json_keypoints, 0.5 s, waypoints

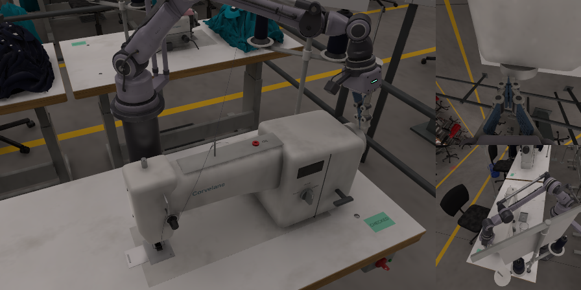R 658 -9 232, 28 -3 -96, -69 69 -22, 0. Camera 573 -825 741, -27 74 -62, 94 35 1
{"arm": {"points": [625.2, -4.5, 347.3, 665.2, -15.4, 234.3, 651.4, -1.6, 229.8]}}

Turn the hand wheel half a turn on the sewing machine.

{"arm": {"points": [661.0, -39.7, 330.0, 689.1, -38.4, 212.9, 675.0, -24.2, 211.4]}}
